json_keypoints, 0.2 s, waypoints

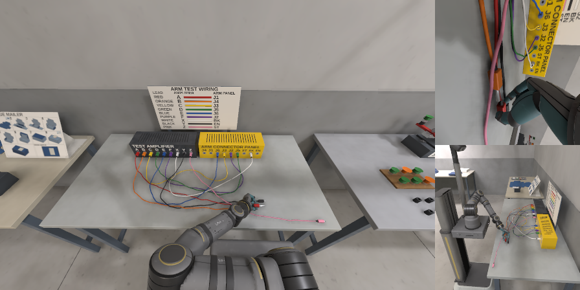R 361 -20 12, 1 -71 -70, 100 2 0, 11, tips 13 23 104, 13 56 105, 6 36 62. Base. Camera 21 162 760, 71 2 -70, 3 -100 0
{"arm": {"points": [359.6, 64.7, 96.9, 345.9, -20.7, 12.4, 376.8, -20.2, 12.4], "thumb": [12.5, 22.9, 104.2], "index": [12.5, 56.2, 105.2], "middle": [5.5, 36.5, 61.8]}, "base": [0.0, 0.0, 0.000]}

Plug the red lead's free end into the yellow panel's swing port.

{"arm": {"points": [359.2, 64.6, 96.8, 347.7, -20.8, 12.3, 374.0, -20.3, 12.3], "thumb": [12.5, 25.8, 104.2], "index": [12.5, 51.2, 105.2], "middle": [5.4, 36.7, 61.3]}, "base": [0.1, 0.0, 0.000]}
